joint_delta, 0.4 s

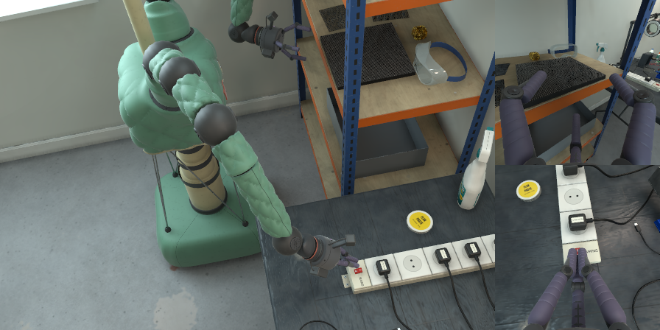R joints 67 46 15 67 74 33 22, 446 -731 91, 71 -7 -71, 27 -89 36, 4. L joints 0 33 50 113 148 92 5, 469 -28 266, 83 -56 0, -49 -72 50, 100. Torso joints 285. Camera 228 -1363 1474, -1 60 -80, 98 -15 -12

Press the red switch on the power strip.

R528408514577487522490571 L500500500499501499500500
